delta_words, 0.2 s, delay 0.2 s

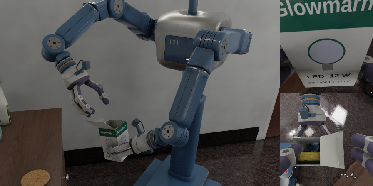R -121 370 726, 65 69 -32, -44 -1 -90, 72, tips 0 -45 145, 12 44 147, -12 44 146. L -52 547 747, -75 53 39, 51 11 85, 67, tips 0 44 146, 12 -41 146, -12 -38 147. Camera 677, 2 40 92, 100 -4 0

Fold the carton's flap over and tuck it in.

R right 9 down 33 near 1 cw 2 open 1t500500500i500500500m500500500 L right 0 close 15t500493500i500507500m500504500
